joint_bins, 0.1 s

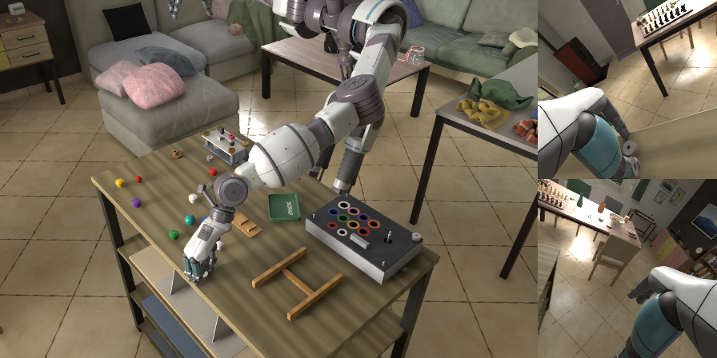R joints 114 98 -60 138 -97 99 -119, 419 -459 1312, -1 0 -100, 90 -44 -1, 119, tips 21 -14 152, 30 130 154, 6 130 155. L joints 105 35 -113 50 75 -40 48, 983 412 921, 0 0 -100, -95 -30 0, 20, tips 21 -29 153, 22 -87 155, 8 -54 93. Torso joints 516. Base. Camera 1390 1165 1862, -52 -61 -60, -76 65 0

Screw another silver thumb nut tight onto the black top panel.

128 128 128 128 128 128 128 255 128 128 128 128 128 128 128 128 128 128 128 128 128 128 128 128 32 128 126 128 129 129 128 128 128 128 128 128 128 128
